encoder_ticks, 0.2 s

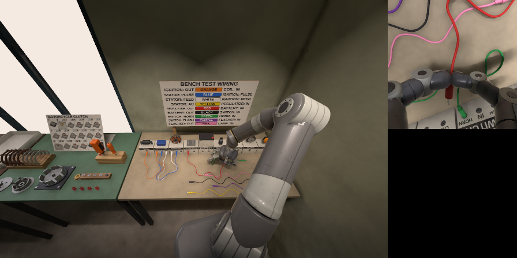R joints 53 44 32 116 -49 35 -50, 501 -197 77, 4 4 -100, 66 75 5, 0, tips 0 -14 158, 30 106 170, 0 7 160, -30 106 170. Torso joints 831. Base. Camera 20 137 906, 71 -17 -68, -23 -97 0
2648,2553,2412,3364,1487,2444,1474,0,0,-14,158,30,106,170,0,7,160,-30,106,170,831,0,0,2048

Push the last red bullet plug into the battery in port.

2602,2582,2431,3348,1455,2455,1408,0,0,-2,152,30,104,171,0,-12,148,-30,104,171,831,0,0,2048
